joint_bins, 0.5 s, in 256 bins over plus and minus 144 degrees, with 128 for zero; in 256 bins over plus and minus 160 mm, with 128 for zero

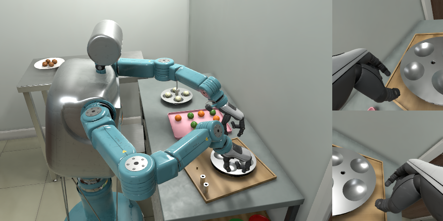R joints 112 73 -97 112 63 -64 64, 566 -363 75, 5 11 -99, 96 -28 2, 22, tips 15 21 124, 15 73 125, 6 43 74. L joints 103 -13 -86 52 62 -63 54, 627 -162 77, -2 -12 -99, -95 31 -2, 22, tips 15 -21 124, 15 -73 126, 6 -44 74. Torso joints 195. Base. Camera 211 -1045 793, 13 83 -54, 99 -16 -2

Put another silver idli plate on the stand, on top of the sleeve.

126 127 124 128 124 132 132 58 128 128 128 128 128 128 128 128 128 124 126 126 126 125 131 128 58 128 128 128 128 128 128 128 128 128 128 128 128 128
